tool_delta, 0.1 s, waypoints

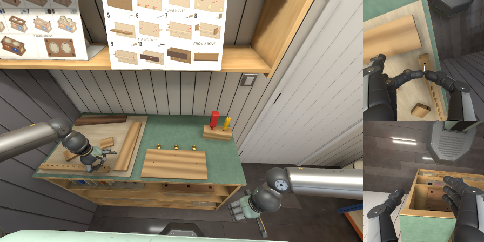R 288 738 111, 0 100 -1, -99 0 -14, 83, tips 0 -51 145, 23 50 147, 0 50 146, -23 50 147. L -435 687 316, 2 100 3, -38 4 -92, 2, tips 0 12 129, 23 -83 143, 0 -8 131, -23 -86 142. Base. Head 2 47. Camera 1642, 0 73 68, 100 0 0

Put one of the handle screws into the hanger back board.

R500500500499500500501t500500500i500500500m500500500r500500500 L505498490500500501499t500497498i500499500m500505497r500495497 B500500500 E499500
